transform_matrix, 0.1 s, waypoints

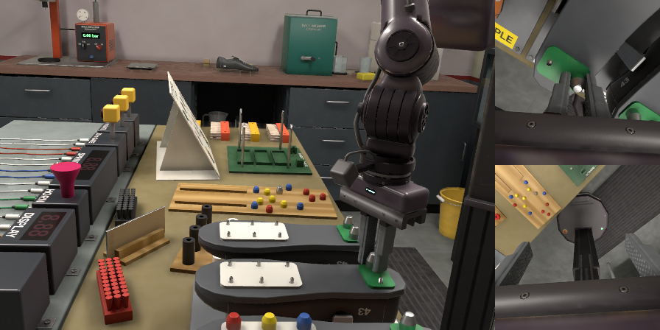R 376 23 589, 0 0 -100, 0 -100 0, 110. L -41 662 153, 0 0 -100, 94 -35 0, 16. Base. Camera -239 1269 487, 54 -78 -32, -81 -58 5
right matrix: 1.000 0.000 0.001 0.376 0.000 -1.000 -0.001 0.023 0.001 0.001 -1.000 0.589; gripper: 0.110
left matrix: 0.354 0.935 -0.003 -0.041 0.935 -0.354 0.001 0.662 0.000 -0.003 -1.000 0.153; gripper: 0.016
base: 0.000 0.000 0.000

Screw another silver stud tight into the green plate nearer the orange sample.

right matrix: 1.000 0.000 0.000 0.376 0.000 -1.000 0.001 0.023 0.000 -0.001 -1.000 0.590
left matrix: 0.762 0.648 -0.001 -0.041 0.648 -0.762 0.002 0.662 0.001 -0.002 -1.000 0.153; gripper: 0.000
